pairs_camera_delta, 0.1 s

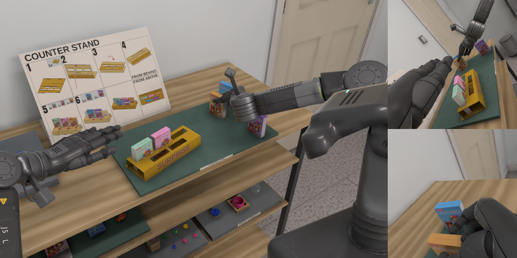R 89 -106 1150, -61 7 79, 69 -44 57, 17, tips 15 25 124, 15 70 125, 6 43 74, -10 40 66, -21 39 60. L -223 95 781, 30 47 83, -55 80 -25, 30, tips 55 -104 75, 27 -143 97, 4 -153 102, -17 -140 103, -39 -120 89. Base. Camera 697, 0 -80 -60

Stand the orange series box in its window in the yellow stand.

R: position x=+0 y=+0 z=+0 rotation rx=-0.1 ry=+0.0 rz=+0.0 grip=-6 thumb thumb_x=+0 thumb_y=+5 thumb_z=+0 index index_x=+0 index_y=-4 index_z=+0 middle middle_x=+0 middle_y=+0 middle_z=+0 ring ring_x=+0 ring_y=+0 ring_z=+0 little little_x=+0 little_y=+0 little_z=+0 | L: position x=+0 y=+0 z=+0 grip=-1 index index_x=+0 index_y=+0 index_z=+0 middle middle_x=+0 middle_y=+0 middle_z=+0 ring ring_x=-1 ring_y=-5 ring_z=-6 little little_x=-1 little_y=-2 little_z=-3 | base forward=+0 left=+0 turn_left=+0.0
